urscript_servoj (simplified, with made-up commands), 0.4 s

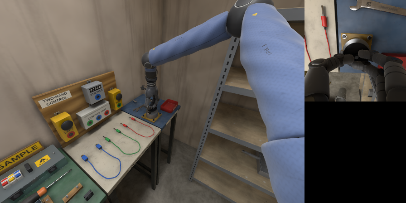R joints 123 23 -136 93 -58 28 -157, 850 -189 82, 0 0 -100, 68 -74 0, 1, tips 0 -14 159, 15 16 162, -15 2 157. Torso joints 594. Base. Head -13 31. Camera 143 -26 582, 83 -20 -53, -23 -97 0
servoj([2.1494, 0.4057, -2.3687, 1.6163, -1.0095, 0.4969, -2.7453])
rq_move(254)
set_thumb([0.000, -0.014, 0.159])
set_index([0.015, 0.016, 0.162])
set_middle([-0.015, 0.002, 0.157])
set_torso([0.594])
set_base([0.000, 0.000, 0.0000])
set_head([-0.2351, 0.5480])

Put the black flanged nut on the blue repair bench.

servoj([2.1643, 0.3961, -2.3670, 1.5716, -1.0385, 0.5396, -2.7398])
rq_move(255)
set_thumb([0.000, 0.004, 0.147])
set_index([0.015, -0.005, 0.147])
set_middle([-0.015, 0.001, 0.158])
set_head([-0.2331, 0.5454])
